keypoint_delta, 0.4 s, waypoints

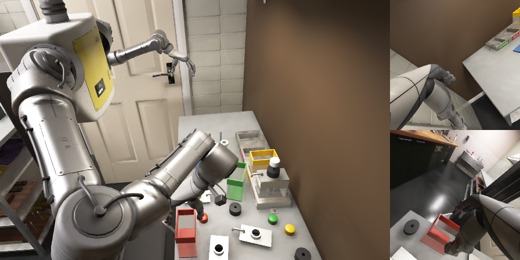R -75 625 445, 0 100 0, -100 0 0, 73, tips 11 6 134, 25 96 135, 7 95 136, -11 96 131. L -108 528 1331, 0 100 0, -100 0 -3, 104, tips 9 10 133, 25 -112 135, 7 -113 135, -11 -113 131. Base. Camera 1615, -4 57 82, 100 7 0

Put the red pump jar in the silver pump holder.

R500516500496501500505501500t500500500i499499500m500499500r500500500 L500500500500500500500500500 B500500500
